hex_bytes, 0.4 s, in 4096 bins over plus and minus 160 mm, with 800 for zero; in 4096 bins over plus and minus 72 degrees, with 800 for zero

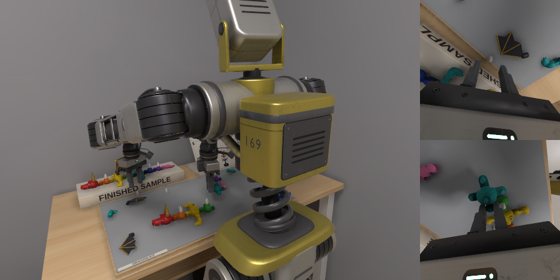R -17 426 828, -1 100 0, 27 1 -96, 16. L -340 448 941, 0 100 -1, -49 0 -87, 39. Base. Camera 516, -1 27 96, 100 4 0

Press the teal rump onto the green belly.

81C8E69C77FB807740FEF800800800800800800A5C800800800
